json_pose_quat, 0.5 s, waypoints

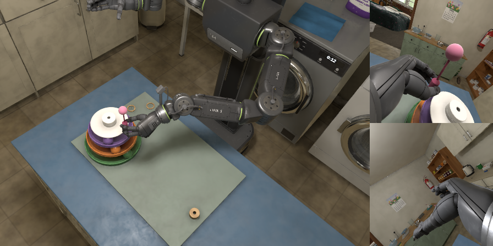R 579 -189 470, 92 40 0, 39 -90 21, 81, tips 13 -10 103, 18 89 104, 3 90 105, -11 90 102, -24 88 86. L 721 46 225, 40 -81 -44, -90 -44 0, 12, tips 13 -26 104, 20 -50 106, 5 -52 105, -9 -36 47, -19 -35 43. Base. Camera 1065 539 1076, -47 -34 -81, -68 73 8
{"right": {"position": [0.579, -0.189, 0.470], "rotation": [0.071, -0.672, -0.216, -0.705], "gripper": 0.081, "thumb": [0.013, -0.010, 0.103], "index": [0.018, 0.089, 0.104], "middle": [0.003, 0.090, 0.105], "ring": [-0.011, 0.090, 0.102], "little": [-0.024, 0.088, 0.086]}, "left": {"position": [0.721, 0.046, 0.225], "rotation": [0.281, 0.720, -0.447, 0.451], "gripper": 0.012, "thumb": [0.013, -0.026, 0.104], "index": [0.020, -0.050, 0.106], "middle": [0.005, -0.052, 0.105], "ring": [-0.009, -0.036, 0.047], "little": [-0.019, -0.035, 0.043]}, "base": [0.000, 0.000, 0.000]}

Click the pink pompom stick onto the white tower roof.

{"right": {"position": [0.579, -0.190, 0.470], "rotation": [0.071, -0.671, -0.216, -0.705]}, "left": {"position": [0.722, -0.045, 0.216], "rotation": [0.302, 0.699, -0.478, 0.438], "gripper": 0.000, "thumb": [0.013, -0.040, 0.099], "index": [0.019, -0.043, 0.103], "middle": [0.004, -0.045, 0.102], "little": [-0.018, -0.035, 0.043]}}
